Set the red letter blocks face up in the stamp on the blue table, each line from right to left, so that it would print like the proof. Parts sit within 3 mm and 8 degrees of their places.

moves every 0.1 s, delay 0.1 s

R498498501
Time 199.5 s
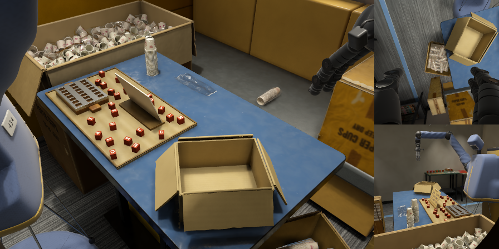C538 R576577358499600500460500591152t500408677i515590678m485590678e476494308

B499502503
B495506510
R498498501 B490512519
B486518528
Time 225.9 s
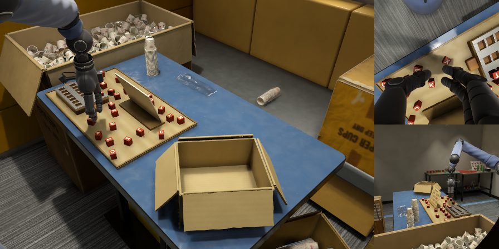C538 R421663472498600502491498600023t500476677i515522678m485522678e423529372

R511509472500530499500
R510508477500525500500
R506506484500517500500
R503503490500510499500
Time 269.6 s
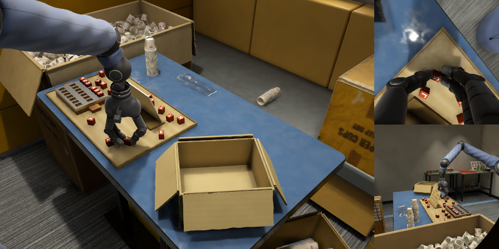C538 R452674451498600501401498510017t500480677i515518678m485519678e420534358

R499500499t500502500i500501500m500499500
R498499500t500506498i500499499m500495499
R496495502500504500500t500509497i500496498m500493498
R493491506500508500500t500510496i500494498m500491497
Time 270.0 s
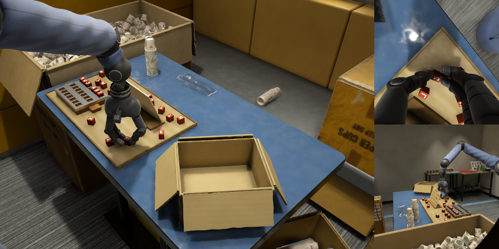C538 R452674451498600502401498510016t500480677i515517678m485520678e420534358

R487483513500515499500
R480477521500523499500
R473477529500530499500t500507498m500490497
R468481535500534500500
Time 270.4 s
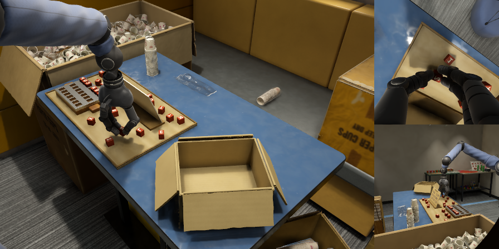C538 R445666458499600502407499538011t500482676i515511676m485520678e421535358

R467488538501535500500
R466494539501536500500
R465497538501536500500t500508497m500489496
R465498538501535500500
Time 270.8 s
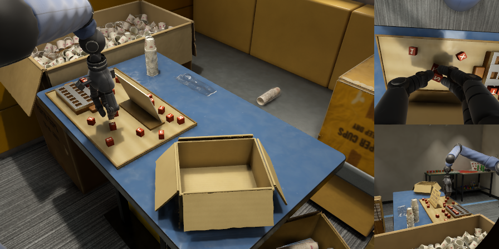C538 R431662475502600503440499580011t500483676i515511676m485520678e428543367

R469498533502531500500
R474499528502526500500
R477499525502523500500
R481499521501519500500
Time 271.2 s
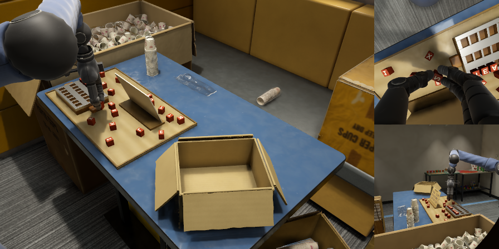C538 R419662489504600504480497598010t500483676i515511676m485520678e437557380

R484499516501515501500
R487498514501513500500e503504516
R487498513501513500500e498487517
R487498514501513500500e495477517
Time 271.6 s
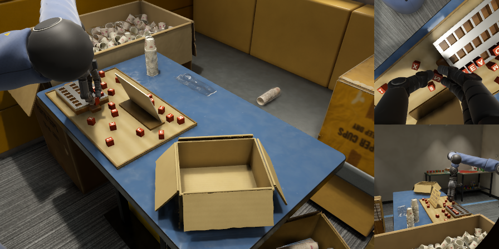C538 R413662496505600504503496600010t500483676i515511676m485520678e440564390

R486497516502514500500e492471518
R483498518502517500500e488462523
R482498519502519500500e486461526
R486498516502515501500e490476519
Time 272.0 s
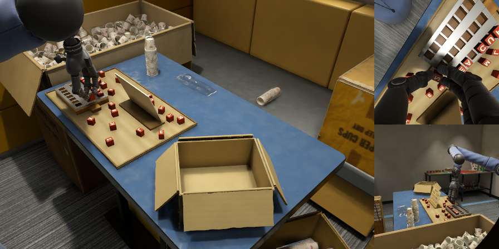C538 R407662504506600503527495596010t500483676i515511676m485520678e436548401

R491498509502510501500
R496498503
hold
hold
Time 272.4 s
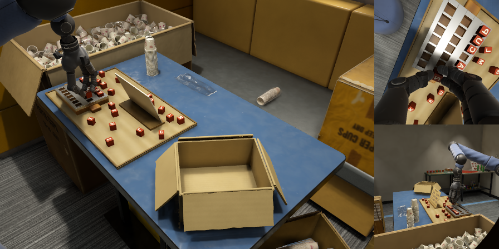C538 R404662508506600504539494592010t500483676i515511676m485520678e433540408

hold
R498499500t500507498i500499500m500488496
R499501500501501500500
R499503499
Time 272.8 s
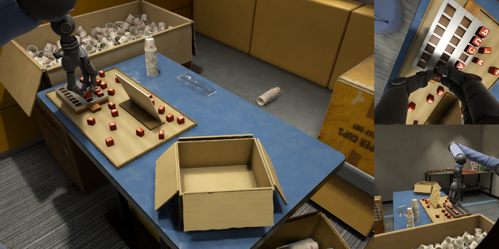C538 R404662508506600505539493592010t500483676i515511676m485520678e433540408

R499504499
R499503499500500499500
R499503499
R498503499
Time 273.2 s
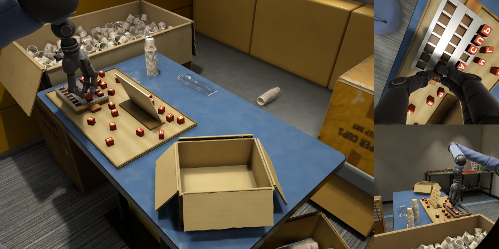C538 R404665508507600505540493592010t500483676i515510676m485520678e433542408

R499504499
R499504500
R499504500
R499502499t500505498i500501500m500489496
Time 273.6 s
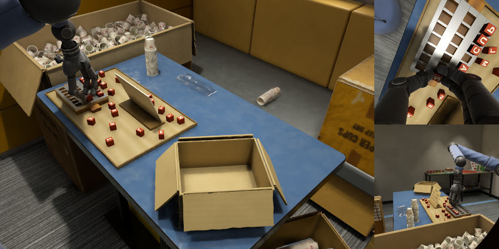C538 R404667508507600505540493592010t500483676i515510676m485520678e434542409

Rt500502499i500503501m500491497
Rt500503499m500490497
Rt500505498i500501500
Rt500506498i500499500
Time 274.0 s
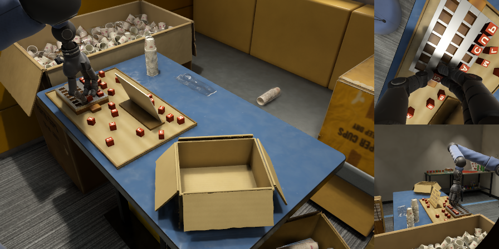C538 R404668508507600505540493592012t500482676i515512676m485520678e434543409

R499499500t500503499i500499500m500495499
Rt500499500i500501500m500501500
R500499500t500498500i500502500m500502500
R500498500t500498500i500503500
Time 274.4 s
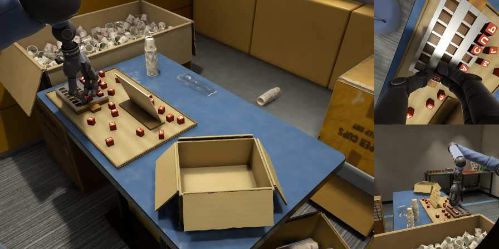C538 R404668508507600505540493592013t500481677i515512676m485521679e434543409

R499495500m500501500
R499490500t500499500
R500487500500500501500m500499500
R502485502501500501500
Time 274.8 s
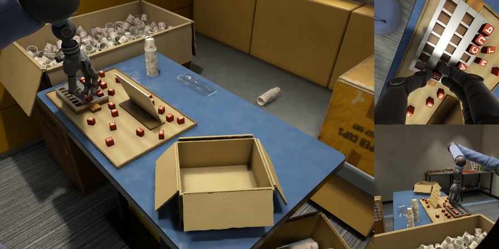C538 R404665509507600505540493592017t500479677i515514676m485522678e434542409

R504489505501500501500t500498500i500505501m500501500
R506493509501500501500i500506501m500501500
R507497510501500501500t500498500i500506501
R505500507501500502500i500504501
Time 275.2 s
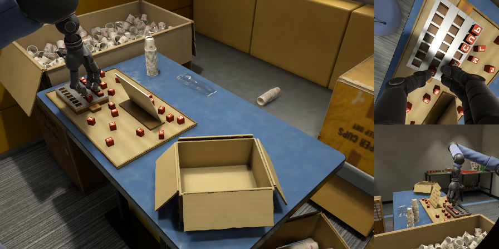C538 R406662512505600507540492591021t500477677i515519677m485522678e433542407

R503503503
R500506500
R498506498
R497506497
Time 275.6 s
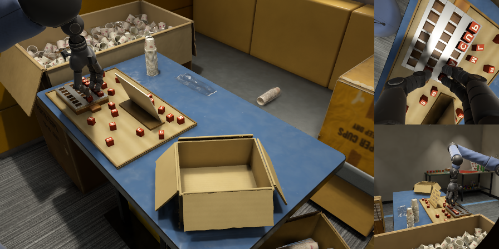C538 R408664513503600507540492591022t500477676i515521678m485522678e434543408

R498504497
Rt500497501
R499503499
Rt500495502
Rt500494503
R499499500t500493503
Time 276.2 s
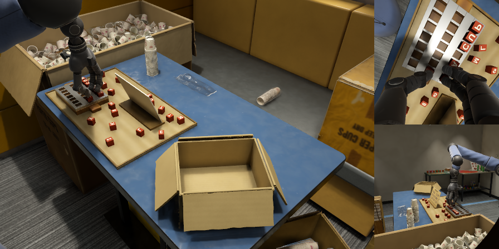C538 R407665512503600507540493591019t500480675i515521678m485522678e434544408

R499495499
R500492498501498499500t500493503
R502492497502495498500
R506493496503491496500t500502499
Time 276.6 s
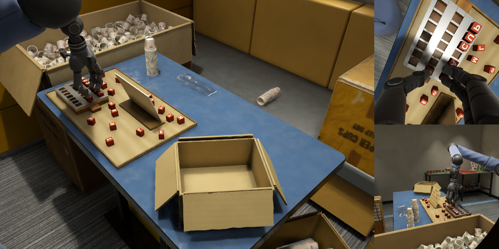C538 R408663512503600508538492592026t500473678i515521678m485522678e434544407

R512496494504485494500
R517498492504479491500t500503498e500500477
R521499491505475489500t500502499e490480476
R523500490505474487500e491482473
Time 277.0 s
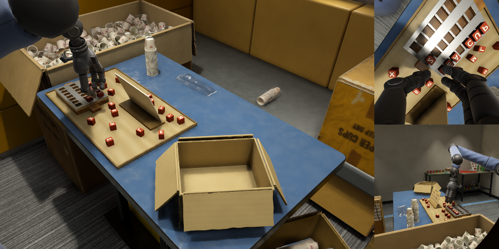C538 R415662510511598515511484598024t500476677i515522678m485522678e435545399

R524503489504473486500e497498470
R523508490504474486500e499505472
R520510492503479487500
R513508494502484490500
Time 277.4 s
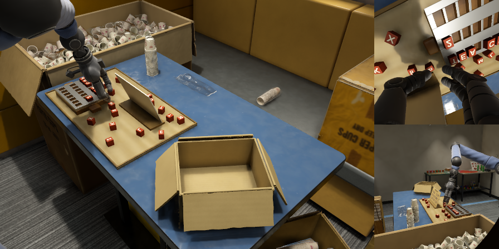C538 R425665506521594527469480593023t500476676i515522678m485522678e431540387

R507505496501490493500
R503502497500495496500
R500500498500498498500
hold
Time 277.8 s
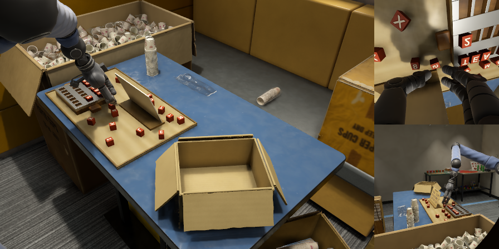C538 R429668504525592531455482588023t500476676i515522678m485522678e431541383

hold
R499503499
R499508499
R498511499
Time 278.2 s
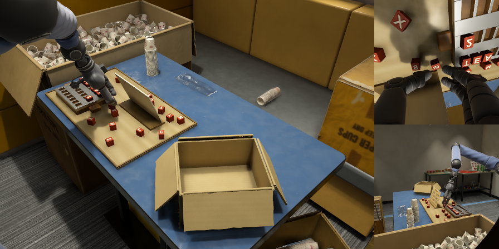C538 R429669504526591531455482588023t500476676i515522678m485522678e431541383

R498510499t500504500i500496500m500495499
R498506499m500494499
R499502500t500504500i500495500m500494500
Rt500499500i500501500m500495500
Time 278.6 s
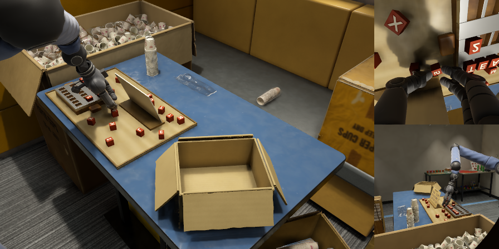C538 R428673504526591532455482588017t500479676i515519678m485518678e433544384

Rt500501500i500499500m500500499
Rt500505498i500496498m500498498
R499499499t500509497i500493498m500496498
R498496499499497500500t500509497i500492498
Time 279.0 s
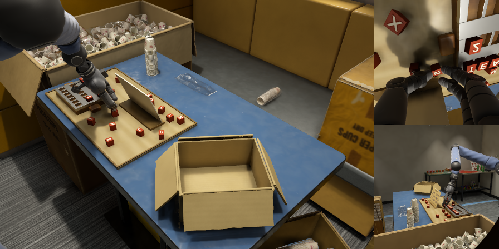C538 R428673504526591532455482588015t500480676i515519678m485515677e433545384

R496492500498493501500
R492486501497486501500i500490497m500498500
R487481502495480501500t500507498m500498500
R482476503494474502500
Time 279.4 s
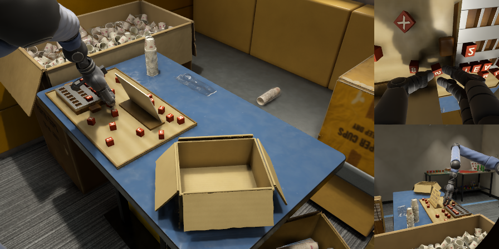C538 R427671504521593532446484582011t500482676i515520679m485511676e432542382

R479475506495470503500
R478479508496467504500i500488496m500499499e496493499
R477485510497467504500
R476491510499467504500
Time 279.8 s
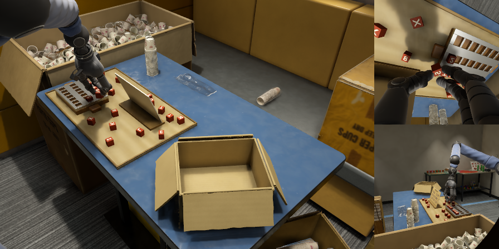C538 R417661508502595530413487548010t500482676i515520679m485510675e429538381

R476495510501467504500
R478497509503467504500
R480499508504468504500
R484502506505472504500e505508508
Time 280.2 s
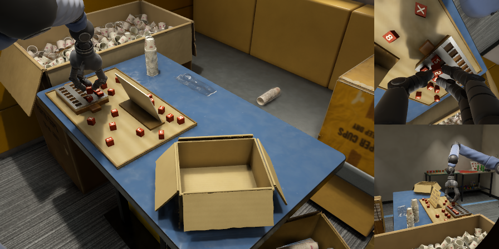C538 R407659512482595527402481500010t500482676i515520678m485509675e431540384

R488503504505476504500e505508506
R492504501504483503500
R496503500503490502500
R498501499
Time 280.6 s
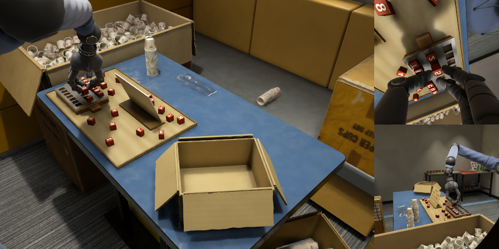C538 R402661514469592525408478468010t500482676i515520678m485509675e432542387

hold
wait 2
R500499500
R501501500499500499500
R501503500
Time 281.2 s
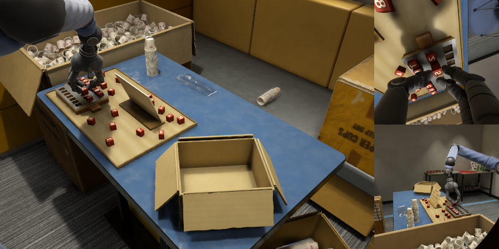C538 R402662514468591525409477467010t500482676i515520678m485509675e433543387

R500503500499501500500
R499503499
R499503499
R499503500
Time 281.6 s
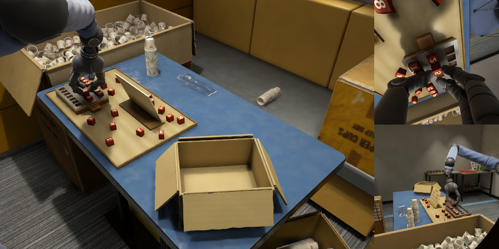C538 R403664514469592524408477468010t500482676i515520678m485509675e433544389

R499503500
R499503499
R499503499
R499502499
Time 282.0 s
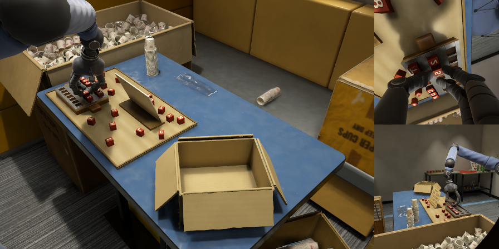C538 R403666514469592524408477468010t500482676i515520678m485509675e434545389

hold
hold
hold
R498500499t500503499i500493498
Rt500499500i500499500
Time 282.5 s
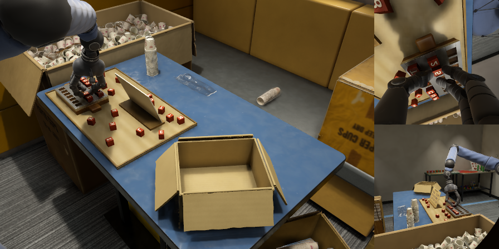C538 R403667514469592524408477468010t500482676i515520678m485509675e434546389

R498499499t500498500i500502500m500502500
R498497499
R498493499499500498500i500502500m500502500
R498488499497499497500
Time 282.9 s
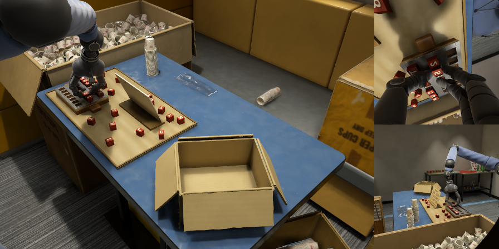C538 R403667514469592524408477468014t500480676i515521679m485510675e434546389

R496485499493499494500i500499500
R493485498491500491500t500498500i500501500m500504501
R488490497490500490500m500507502
R485495495489499490500t500497500i500501499m500508502
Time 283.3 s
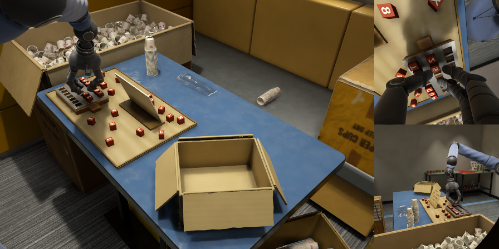C538 R402662513477596516407482469015t500480676i515522679m485512675e431536397

R487500496489499490500m500507502
R491503497490499491500
R495506498494500494500
R499507499i500499500
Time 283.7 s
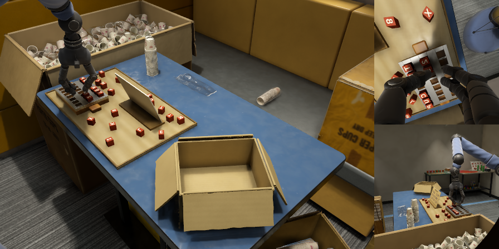C538 R397662511491600499405491470022t500477676i515523678m485520678e423522416

R501506499m500501500
R501505500
R500503500t500498501
Rt500497502
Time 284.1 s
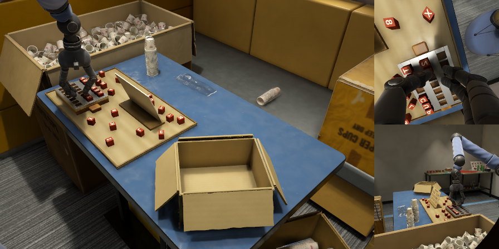C538 R397665511493600498405493470021t500478675i515522678m485521678e422522420

hold
Rt500496503
R499502500t500495503
R499498500t500494503
R499493499
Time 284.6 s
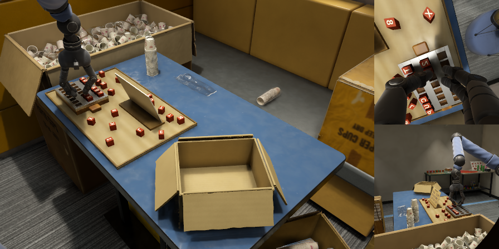C538 R397665511494600498405493471020t500480676i515522678m485522678e422522420

R501493496t500494502
R502493492t500499499
R506494485500501500500t500502498
R510495477500503499500e504502476
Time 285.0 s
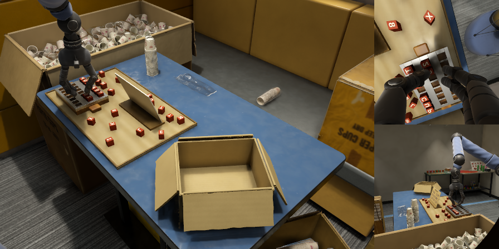C538 R398663511493600498405493470026t500473678i515522678m485522678e422521417

R515498469501506498500e505505466
R518500463501507498500t500501500e505507459
R519504459501508498500
R519507458500509497500
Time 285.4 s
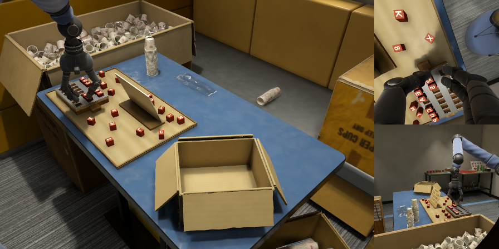C538 R405662497494600500403494478023t500476676i515522678m485522678e423523401

R518510463500507497500
R514510470500504498500
R509507479499502499500
R506503487
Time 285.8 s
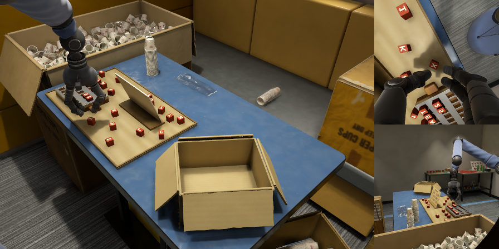C538 R412667482497600501401497487023t500476676i515522678m485522678e423525385

R503501494
hold
hold
hold
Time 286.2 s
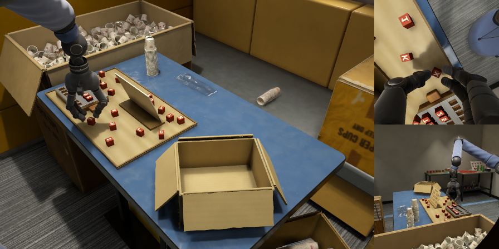C538 R414668478497600500401497488023t500476676i515522678m485522678e423525383

R499503499
R499509499
R499511500
R499510500t500504500i500497500m500497500
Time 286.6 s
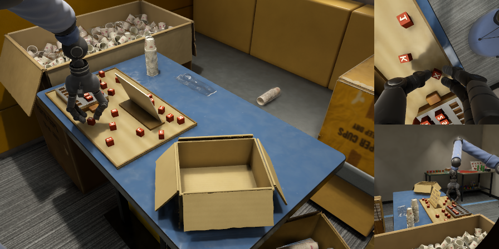C538 R414671478497600500401497488023t500476676i515522678m485522678e424527384

R498506500t500505500i500496500m500496500
R498502499t500505500i500496500m500496500
Rt500499500i500496500m500501500
Rt500499500i500496500
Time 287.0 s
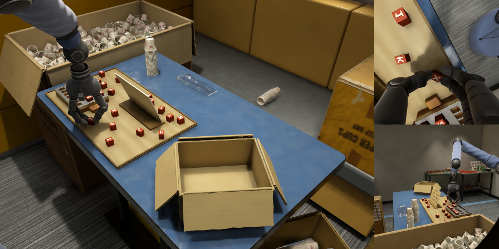C538 R414674478498600500401498488017t500480677i515518678m485519678e425529385

R499500500t500501499i500501500m500499500
R499499500501501500500t500506498i500499499m500496499
R498497501501504500500t500508498i500497499m500494499
R497495503500508499500t500506499i500498499m500495499e501500502
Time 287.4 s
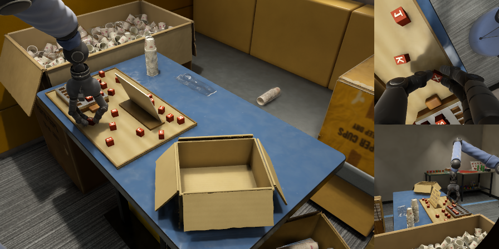C538 R414674478497600501401498490015t500481676i515516677m485520678e425529385

R495493507500515499500t500504499e501501507
R492490512500522499500i500499500m500493498
R489486516500528500500t500504499m500492498
R487484519500533500500t500505498m500492497
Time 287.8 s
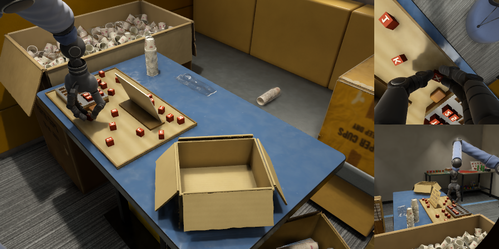C538 R412671483499600501401499516013t500482676i515514677m485520678e426529387

R485482522501535499500t500506498i500498499m500491497
R484482523501534499500t500507497i500497499m500491497e502500519
R485483523501534500500t500508497i500497499m500490497e500498521
R486486524501535500500
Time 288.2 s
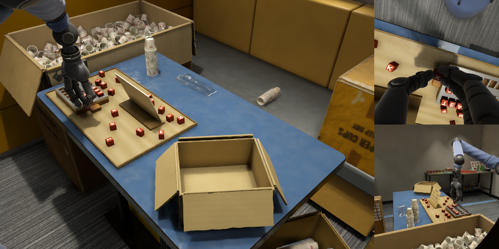C538 R406663492501600502422500563011t500483676i515512676m485520678e427530394

R487490524502535500500
R487493524502535500500m500489496
R487495524502535500500i500499500
R488497524502535500500
